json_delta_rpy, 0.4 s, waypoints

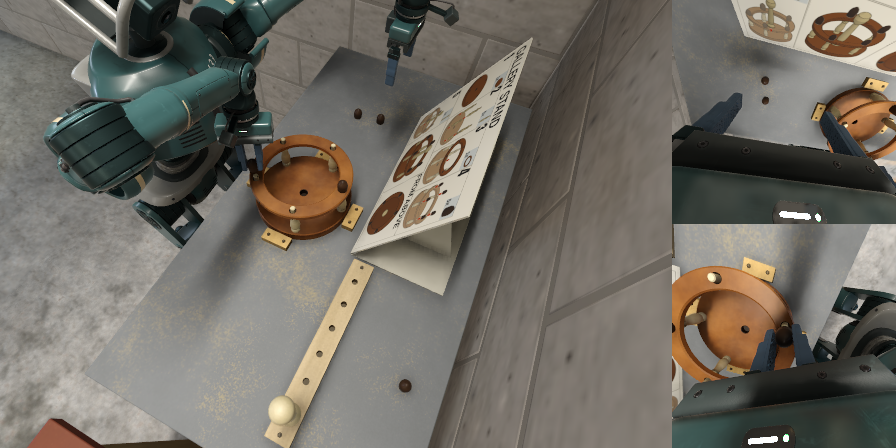R 251 -34 167, 8 -15 -99, -86 -51 1, 23. L 449 329 251, -1 0 -100, 0 -100 0, 110. Base. Camera 637 -426 820, -20 45 -87, 90 44 2

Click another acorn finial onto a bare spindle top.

{"right": {"position": {"x": 0.6, "y": 0.7, "z": -27.0}, "rotation": {"roll": 0.0, "pitch": 0.0, "yaw": 0.1}, "grip": 0.00}, "left": {"position": {"x": -0.2, "y": 0.2, "z": -0.3}}}
